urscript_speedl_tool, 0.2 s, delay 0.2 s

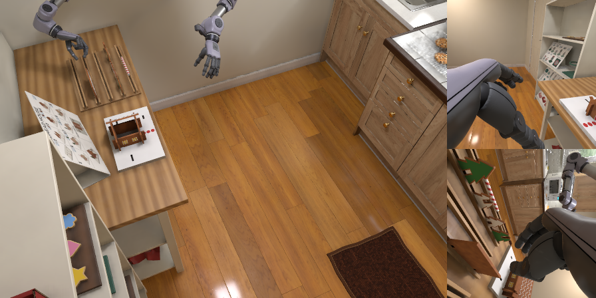R -722 1228 1456, 30 71 -64, 91 -1 41, 23, tips 15 28 125, 22 66 126, 5 66 126, -11 40 66, -27 38 60. L -114 1182 1307, -50 72 -47, -44 25 86, 96, tips 15 12 123, 26 -105 124, 5 -106 125, -16 -106 122, -40 -102 103. Base. Camera 1425, -1 81 58, 100 1 0

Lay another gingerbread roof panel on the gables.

speedl(in_tool([0.000, 0.000, 0.000, 0.00, 0.00, 0.00]), a=5) # right
rq_move(193) # right
set_thumb([0.000, 0.000, 0.000]) # right
set_index([0.000, 0.000, 0.000]) # right
set_middle([0.000, 0.000, 0.000]) # right
set_ring([0.000, 0.000, 0.000]) # right
set_little([0.000, 0.000, 0.000]) # right
speedl(in_tool([0.000, 0.000, 0.000, 0.00, 0.00, 0.00]), a=5) # left
rq_move(0) # left
set_thumb([0.000, 0.000, 0.000]) # left
set_index([0.000, 0.000, 0.000]) # left
set_middle([0.000, 0.000, 0.000]) # left
set_ring([0.000, 0.000, 0.000]) # left
set_little([0.000, 0.000, 0.000]) # left
set_base([-0.001, -0.003, 0.00])
